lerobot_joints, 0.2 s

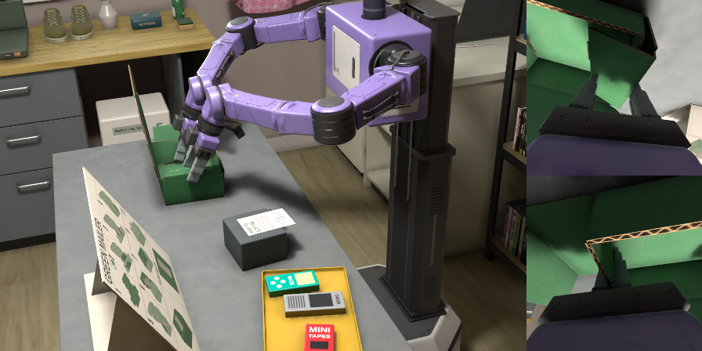R joints 81 35 85 94 -96 -83 91, 592 -117 26, 40 -1 -92, 1 100 0, 6. L joints 86 38 87 98 -90 -80 88, 590 101 85, 42 -12 -90, 3 99 -12, 56. Torso joints 723. Base. Camera 807 1725 923, -21 -86 -47, -96 27 -5
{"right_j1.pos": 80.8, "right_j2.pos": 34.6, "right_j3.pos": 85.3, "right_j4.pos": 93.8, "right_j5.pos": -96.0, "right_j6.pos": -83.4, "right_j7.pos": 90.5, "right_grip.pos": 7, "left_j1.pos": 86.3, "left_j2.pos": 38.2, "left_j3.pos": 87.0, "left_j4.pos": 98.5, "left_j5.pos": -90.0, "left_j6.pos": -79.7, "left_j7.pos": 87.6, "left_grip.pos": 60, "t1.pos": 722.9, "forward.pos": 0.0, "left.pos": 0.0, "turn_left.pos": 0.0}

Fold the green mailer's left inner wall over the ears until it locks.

{"right_j1.pos": 80.2, "right_j2.pos": 34.2, "right_j3.pos": 85.0, "right_j4.pos": 93.2, "right_j5.pos": -96.9, "right_j6.pos": -82.5, "right_j7.pos": 90.3, "right_grip.pos": 4, "left_j1.pos": 82.7, "left_j2.pos": 43.9, "left_j3.pos": 90.9, "left_j4.pos": 98.7, "left_j5.pos": -85.7, "left_j6.pos": -68.8, "left_j7.pos": 78.1, "left_grip.pos": 60, "t1.pos": 722.6, "forward.pos": -0.1, "left.pos": 0.0, "turn_left.pos": 0.0}
